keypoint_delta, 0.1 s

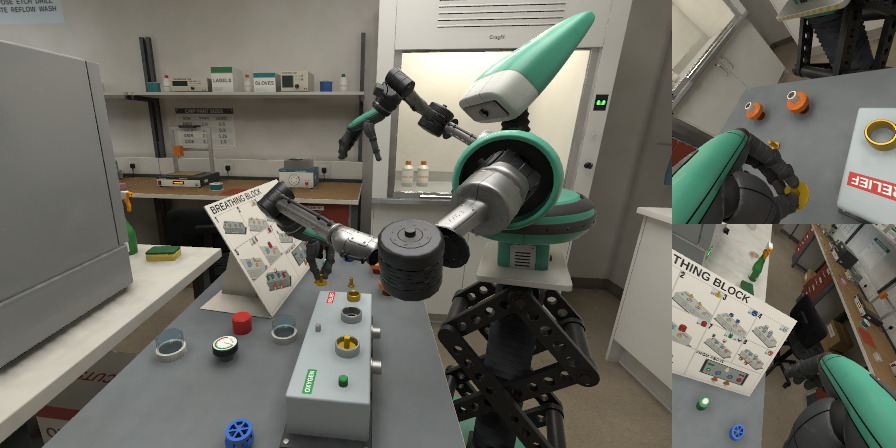R 69 81 992, 0 100 0, -88 0 48, 96, tips 15 -12 123, 21 106 124, 4 106 125, -13 107 122, -28 104 102. L -35 344 750, 1 100 1, -75 1 -66, 1, tips 15 -38 124, 24 -54 126, 6 -54 126, -10 -41 60, -22 -40 54. Base. Camera 438, 0 28 96, 100 -1 0

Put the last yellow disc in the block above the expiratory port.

R500500500 L517466452507499503500499497t501494498i499503499m500504498r500500501l500500500
